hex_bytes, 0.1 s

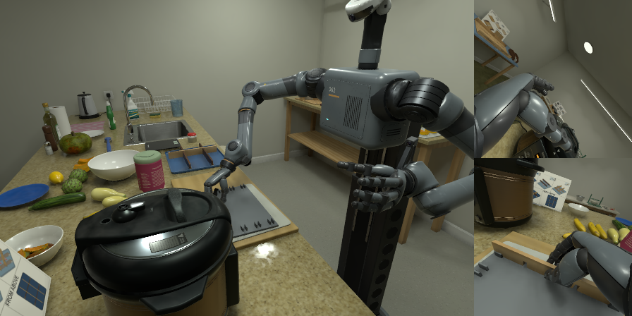R -83 533 834, 9 90 -42, -92 -8 -37, 6, tips 17 33 124, 24 57 124, 6 55 125, -13 40 67. L 229 247 483, -98 -17 7, 6 6 100, 96, tips 17 13 122, 29 -106 123, 6 -107 125, -18 -107 121. Base. Camera 598, -1 39 92, 100 2 0

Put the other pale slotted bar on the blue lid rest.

800800800800800800FFF8108637D97F47D47EB8007CE7E08027FE7F1800800800800800800000800800800800800800800800800800800800800800800
